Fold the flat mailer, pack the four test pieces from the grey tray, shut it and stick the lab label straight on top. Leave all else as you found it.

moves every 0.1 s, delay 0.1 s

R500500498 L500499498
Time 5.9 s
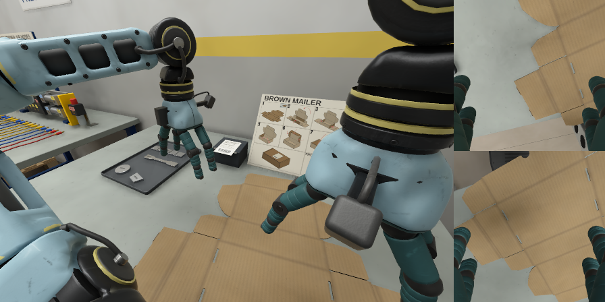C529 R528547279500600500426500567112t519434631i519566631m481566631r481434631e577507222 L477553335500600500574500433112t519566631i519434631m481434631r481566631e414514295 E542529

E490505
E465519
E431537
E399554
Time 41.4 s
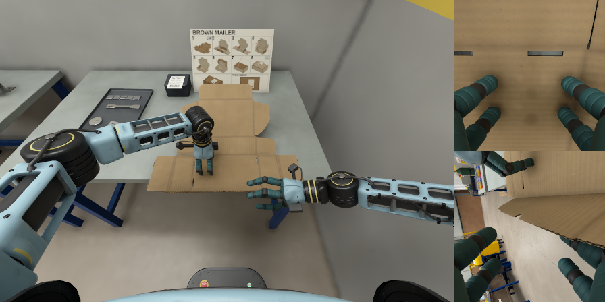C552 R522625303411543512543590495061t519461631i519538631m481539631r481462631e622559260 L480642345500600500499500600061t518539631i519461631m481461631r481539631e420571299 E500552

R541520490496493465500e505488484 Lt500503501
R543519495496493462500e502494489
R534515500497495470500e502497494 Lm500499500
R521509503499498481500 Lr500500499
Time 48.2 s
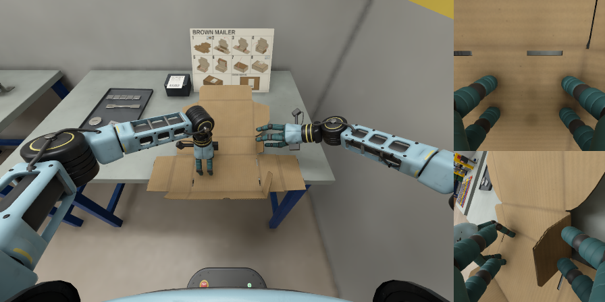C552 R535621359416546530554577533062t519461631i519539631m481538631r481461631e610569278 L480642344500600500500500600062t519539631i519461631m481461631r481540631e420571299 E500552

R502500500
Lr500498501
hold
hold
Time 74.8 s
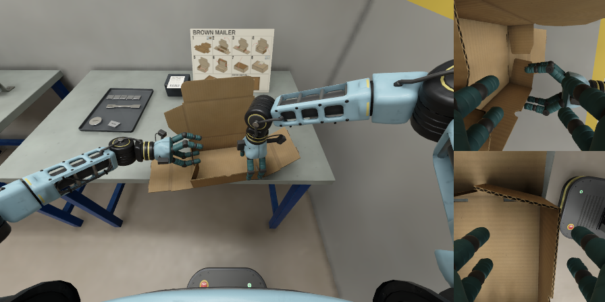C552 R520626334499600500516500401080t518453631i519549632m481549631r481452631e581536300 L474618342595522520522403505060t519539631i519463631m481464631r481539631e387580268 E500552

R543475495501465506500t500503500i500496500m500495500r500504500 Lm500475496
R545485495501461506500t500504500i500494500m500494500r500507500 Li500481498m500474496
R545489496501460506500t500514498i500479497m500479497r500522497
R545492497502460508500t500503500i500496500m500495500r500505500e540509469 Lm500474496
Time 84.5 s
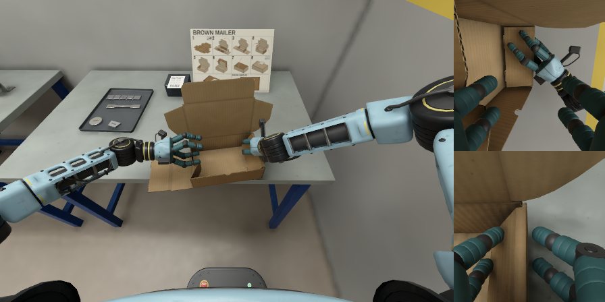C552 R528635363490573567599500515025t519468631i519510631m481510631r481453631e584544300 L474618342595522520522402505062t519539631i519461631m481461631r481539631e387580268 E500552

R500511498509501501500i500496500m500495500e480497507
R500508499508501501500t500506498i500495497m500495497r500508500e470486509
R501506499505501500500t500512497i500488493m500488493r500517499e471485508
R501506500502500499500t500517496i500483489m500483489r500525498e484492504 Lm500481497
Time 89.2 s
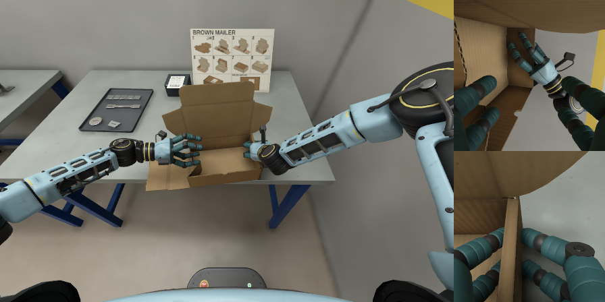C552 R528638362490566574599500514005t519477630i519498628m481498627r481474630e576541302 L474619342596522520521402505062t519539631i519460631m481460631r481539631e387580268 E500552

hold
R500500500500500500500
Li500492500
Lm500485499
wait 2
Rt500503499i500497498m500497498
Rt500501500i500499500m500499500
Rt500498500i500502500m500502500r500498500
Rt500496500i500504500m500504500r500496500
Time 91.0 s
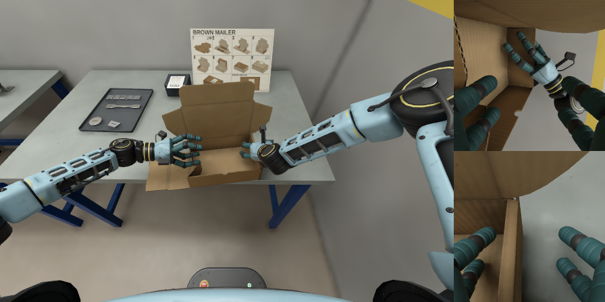C552 R528637362490567574599500514061t519460631i519537631m481537631r481442630e576540302 L474619342596522520522402505062t519539631i519461631m481461631r481539631e387580268 E500552

Rm500501500r500504501
Rr500506501
R499493497r500507501e506499498
R497478493497500500500r500507501e517490493
R495462489491500499500r500506501e523479488
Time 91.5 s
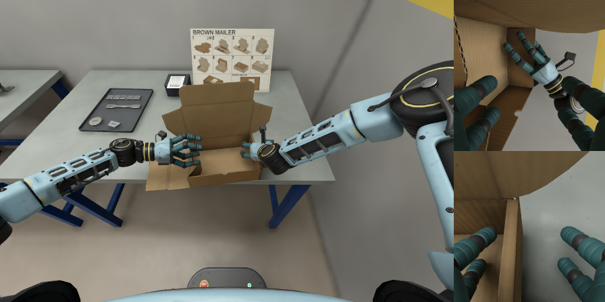C552 R528637361490567574599500514062t519461631i519539631m481538631r481446630e576540301 L474619342596522520522402505062t519539631i519461631m481461631r481539631e387580268 E500552

R491449487486501499500r500506500e523472485 Lm500486498
R482448488482501498500r500507500e514475488
R467457489480500498500r500508500e499489497
R453472491480500498500r500507500e482502507
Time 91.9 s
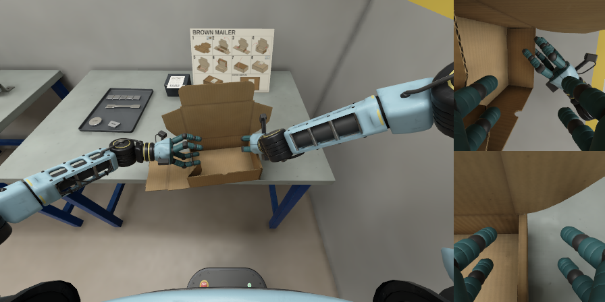C552 R526624358492575566599500512062t519461631i519539631m481539631r481454631e583534298 L474619342595522520522402505061t519539631i519461631m481461631r481539631e387580268 E500552

R443488493480500498500r500505500e466511514
R445506494482499498500e458516516
R458526495487499499500
R474543496
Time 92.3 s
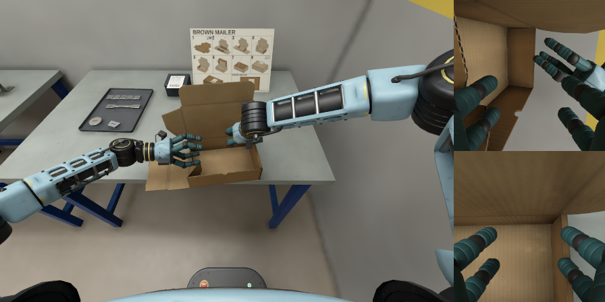C552 R513618356494586551599499512062t519461631i519539631m481539631r481460631e575535300 L474619342595522520522402505061t519539631i519461631m481461631r481539631e387580268 E500552

R488553498497500500500 Lm500486499
R496554499 L490498500500501500500
R500548499 L473487500500503500500i500491499
R501536499 L454479498500504500500
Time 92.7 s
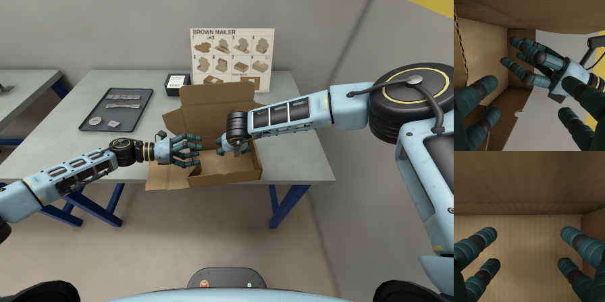C552 R504630354495590543599499513062t519461631i519539631m481539631r481460631e567544304 L474618341595522520522402505061t519539631i519461631m481461631r481539631e387580267 E500552

R501521498 L441477495m500490499
R501509498 L435481490500502501500i500502500m500498500
L434489487500501503500i500506501m500509501
L441499479499501507500i500507501m500511501
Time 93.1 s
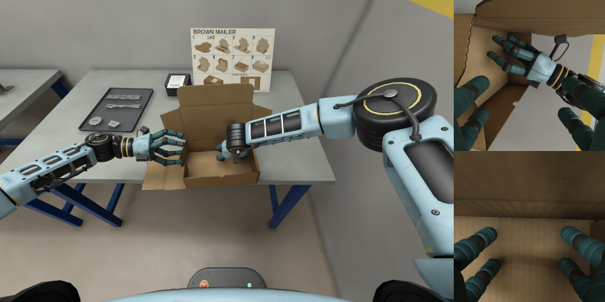C552 R504640354495590543599500513062t519461631i519539631m481540631r481461631e566548304 L461613340596522517522403504069t519539631i519453630m481449630r481539631e382574262 E500552

L454511467498501515500m500510500
L469522454496501522500i500503500m500506500
Rr500499501 L480529446495501527500
L487533442495500529500
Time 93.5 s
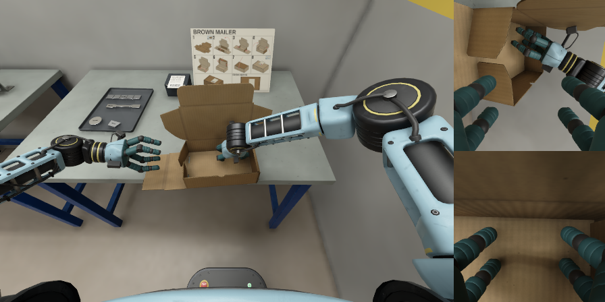C552 R504640355495590543599500513062t519461631i519539631m481540631r481461630e566549304 L443614333593532516531405505063t519539631i519460631m481459631r481539631e377567253 E500552

Rm500498501 L489534441495500530500
L490536443495499528500
Rr500499502 L490540447496497523500
L491545456499493512500
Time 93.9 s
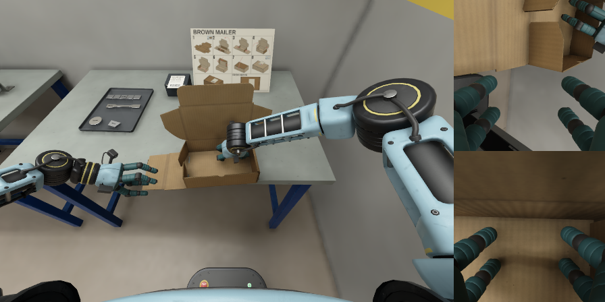C552 R504640355495590543599500513062t519461631i519539631m481539631r481461631e566549305 L437627313577563514562422511062t519539631i519461631m481461631r481539631e373556242 E500552

L491550470503488497500
Rr500500501 L491553484507483484500
L489556494509480477500
L488557500511478474500
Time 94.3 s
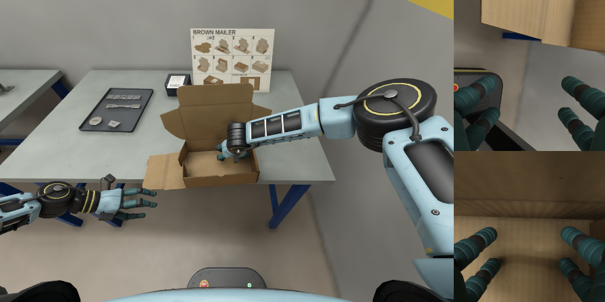C552 R504640355494590543599500513062t519461631i519539631m481539631r481461632e566549305 L435641302573564522562423517062t519539631i519461631m481461631r481539631e372554239 E500552

L488556503512476473500
L489548505511478477500
L492531505508484485500e513540511
hold
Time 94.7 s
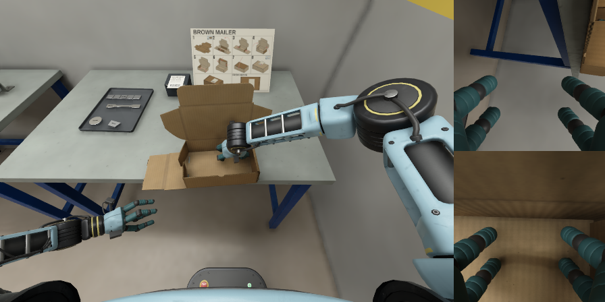C552 R504640355494590543599500513062t519461631i519539631m481539631r481461631e566549305 L432658302581538545533407519062t519539631i519461631m481461631r481539631e375570244 E500552

hold
hold
Rr500499500
hold
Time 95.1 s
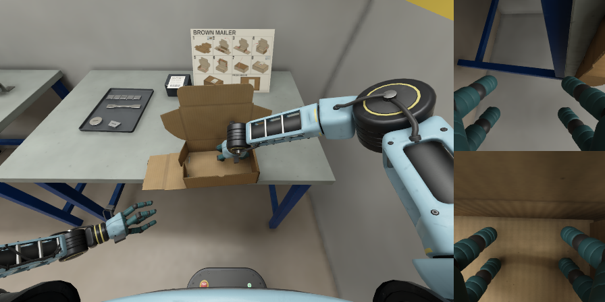C552 R504640355494590543599500513062t519461631i519539631m481539631r481461631e566549305 L430662303580531552526405518062t519539631i519461631m481461631r481539631e377575245 E500552

L501500500
L501500501
L499500511500499500500
L497499522500498500500
L496497531500497500500
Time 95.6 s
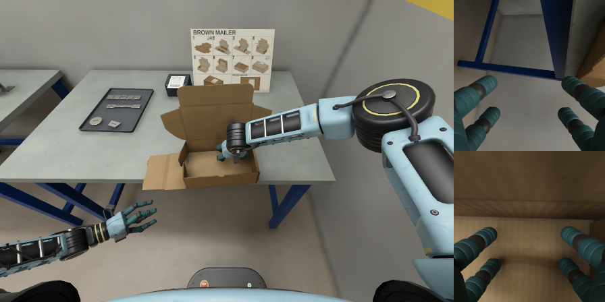C552 R504640355495590543599500513062t519461631i519539631m481539631r481461631e566549305 L430662304579531552526405518062t519539631i519461631m481461631r481539631e377576246 E500552

L495493533
L495483526
L496473516500501501500
L498465507500505501500
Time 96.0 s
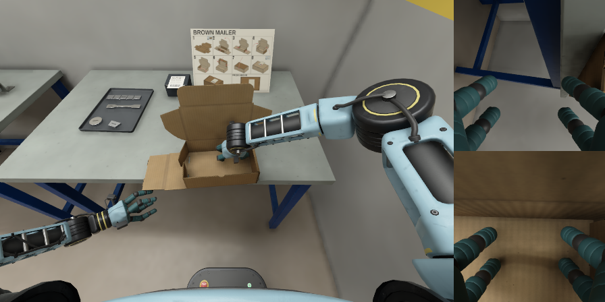C552 R504640355495590543599500513062t519461631i519539631m481539631r481461631e566549305 L429661313578531554525405518062t519539631i519461631m481461631r481539631e378576248 E500552

Rm500498500 L499461503500508501500
Rr500500501 L502460503499512502500t500500501
L504460503499516503500
L507460505498521504500
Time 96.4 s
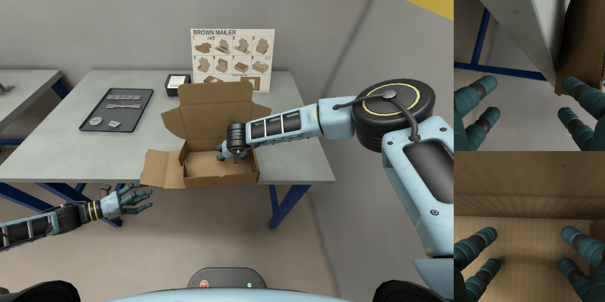C552 R504640355495590543599500513062t519461631i519539631m481539631r481461631e566549305 L428648316582533547528405516061t519538631i519461631m481461631r481539631e375569246 E500552

L509460506498524505500t500501500
L511462509497526509500t500502500
L512463513497527513500
Rm500497501 L515464516497526518500t500504500
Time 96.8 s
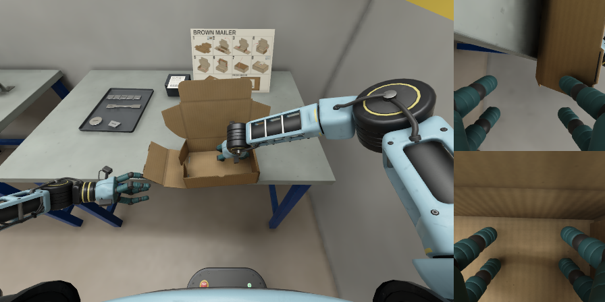C552 R505640355494590543599500513062t519461631i519539631m481539631r481461631e566549305 L431636317589539525538408510059t519536631i519461631m481461631r481539631e374564247 E500552

L517466519497523521500
L520468521498518523500t500505499
Rr500499501 L522471523498512524500
L525473523500508525500t500504500e507494526
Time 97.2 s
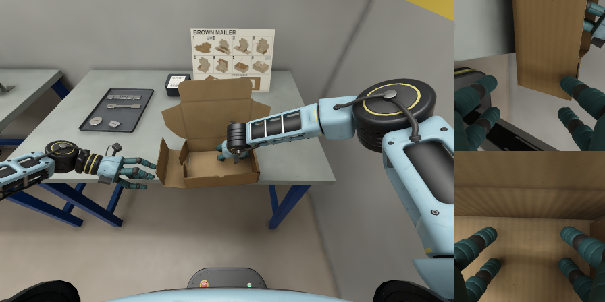C552 R505640355495590543599500513062t519461631i519539631m481539631r481461631e566549304 L435627321583555504555417502061t518538631i519461631m481461631r481539631e375562252 E500552

L526475523501504525500e508492527
L529478522504498524500t500500501e508491525
L531481522506491522500t500498500
Rm500497501 L533484521509486520500t500497500i500502500
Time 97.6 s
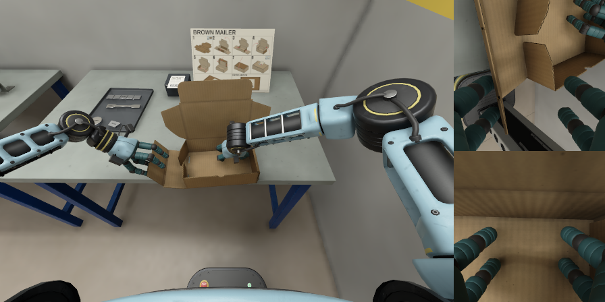C552 R504640355495590543599500513062t519461631i519539631m481539631r481461631e566549304 L443619329563577500577437499066t518541631i519459631m481461631r481539631e377560260 E500552

L534486519511484519500i500503500
L535490518516483517500i500504500
L535495516520483515500
L534501513525484512500i500503500m500503500
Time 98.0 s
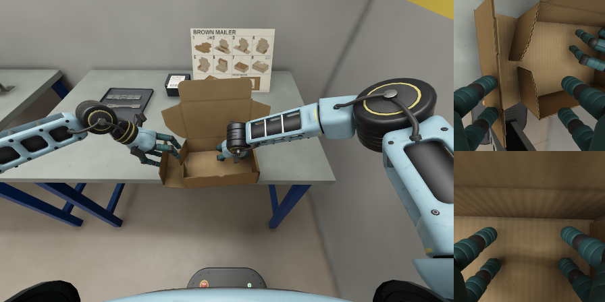C552 R504640355495590543599500513062t519461631i519539631m481539631r481461631e566549304 L453615336544588520589454506062t518539631i519460631m481458631r481539631e380558266 E500552

L533506511528485510500i500501500
L532514510528488509500i500499500m500505500
L529521510526490509500
Rm500497500 L523529509521492510500m500505500
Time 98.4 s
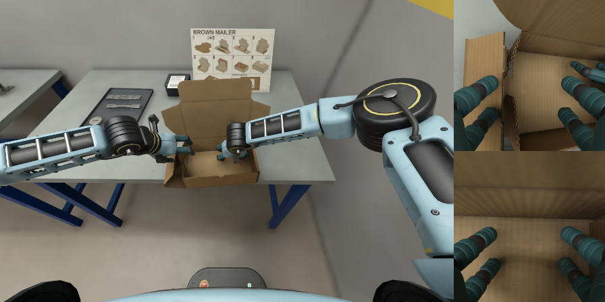C552 R504640355495590543599500513062t519461631i519539631m481539631r481461631e566549305 L462618340527583549593464509061t518539631i519462631m481459631r481539631e383559271 E500552

L516534508516494512500
L507536505510497518500m500505501
L498535503505499523500e526514524
L495527501502499520500
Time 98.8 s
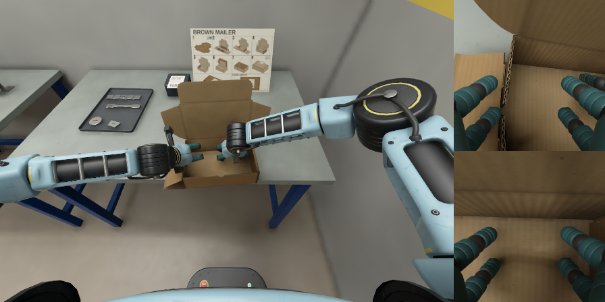C552 R504640355495590543599500513062t519461631i519539631m481539631r481461631e566549304 L466626343515576563596474509061t518539631i519461631m481462631r481539631e390567279 E500552

Lm500501500
L497508499500499506500m500499500
Rr500501500 Lm500498500
Lm500497500
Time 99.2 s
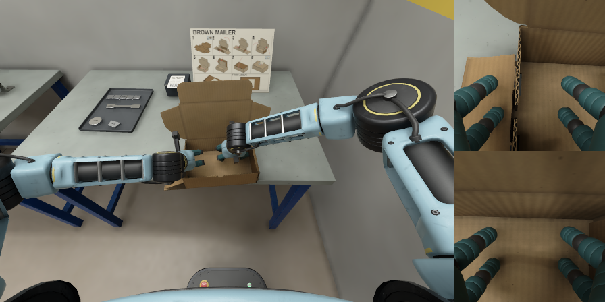C552 R504640355494590543599500513062t519461631i519539631m481539631r481460631e565549304 L464632343501576565599490509061t518539631i519461631m481465631r481539631e394569283 E500552

Lm500497500
Rm500498501 L500499500m500497500
L498488500498501499500m500497500
Rr500501501 L494475500497501498500m500497500
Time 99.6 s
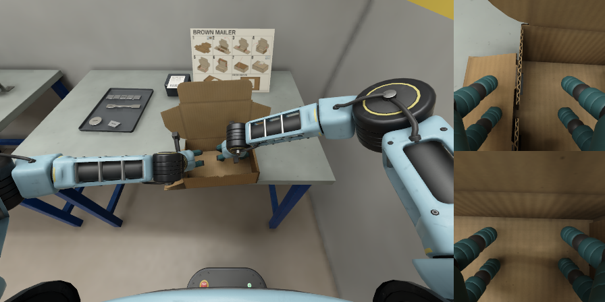C552 R504640355495590543599500513062t519461631i519539631m481539631r481460631e565549304 L464632343501576565599491510061t518539631i519461631m481463631r481539631e395569284 E500552

L484471501496501498500
L475474503
Rr500501501 L466484505497500499500
L460492507
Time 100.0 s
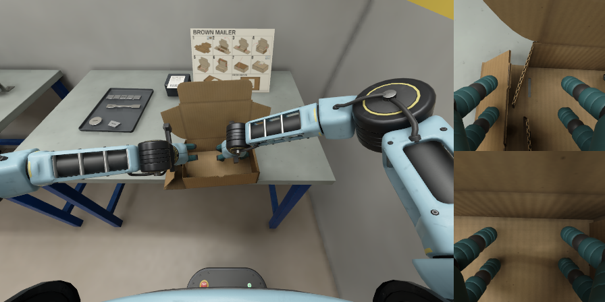C552 R504640355495590543599500513062t519461631i519539631m481539631r481461631e565549304 L459624344503578562599490509061t518539631i519461631m481459631r481539631e390564280 E500552

L457497508498500500500m500501500
Rr500501501 L457502508498500500500
L466513506
L477525503m500501500
